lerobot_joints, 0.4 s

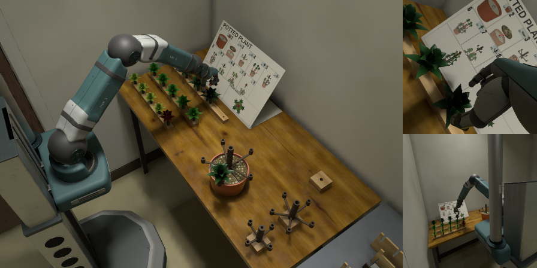R joints -18 45 89 8 -9, 684 215 865, 4 -8 -100, 91 42 0, 42, tips 15 8 124, 15 86 126, 6 44 74. Torso joints 598. Base. Camera 104 -806 1976, 29 56 -77, 88 -47 0
{"j1.pos": -18.1, "j2.pos": 45.1, "j3.pos": 89.1, "j4.pos": 8.4, "j5.pos": -8.6, "grip.pos": 44, "thumb_x.pos": 15.1, "thumb_y.pos": 7.7, "thumb_z.pos": 124.2, "index_x.pos": 14.8, "index_y.pos": 86.2, "index_z.pos": 125.5, "middle_x.pos": 6.5, "middle_y.pos": 43.8, "middle_z.pos": 73.8, "t1.pos": 597.8, "forward.pos": 0.0, "left.pos": 0.0, "turn_left.pos": 0.0}

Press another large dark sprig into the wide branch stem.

{"j1.pos": -18.2, "j2.pos": 47.3, "j3.pos": 89.1, "j4.pos": 6.1, "j5.pos": -8.6, "grip.pos": 44, "thumb_x.pos": 15.0, "thumb_y.pos": 7.8, "thumb_z.pos": 124.2, "index_x.pos": 14.8, "index_y.pos": 86.0, "index_z.pos": 125.5, "middle_x.pos": 6.5, "middle_y.pos": 43.7, "middle_z.pos": 73.2, "t1.pos": 597.9, "forward.pos": 0.0, "left.pos": 0.0, "turn_left.pos": 0.0}
